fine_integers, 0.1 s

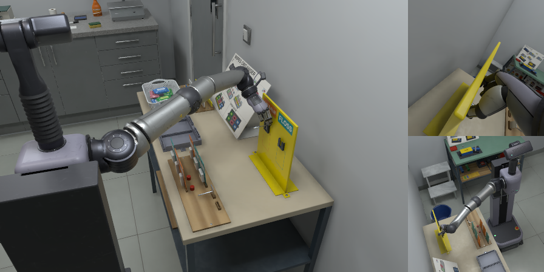R 294 -721 1059, 2 -39 -92, -100 -5 0, 29, tips 12 10 105, 13 67 105, 5 37 62, -8 34 55. Base. Camera -706 -210 1744, 80 -20 -57, -26 -97 -1
29406,-72060,105868,20544,-19547,4180,2925,1207,992,10491,1260,6704,10496,528,3651,6203,-845,3380,5478,0,0,0

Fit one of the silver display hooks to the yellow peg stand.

29429,-70787,106595,20557,-19521,4201,2426,1306,1497,10390,1358,6251,10496,529,3654,6224,-848,3382,5492,-1,-14,2
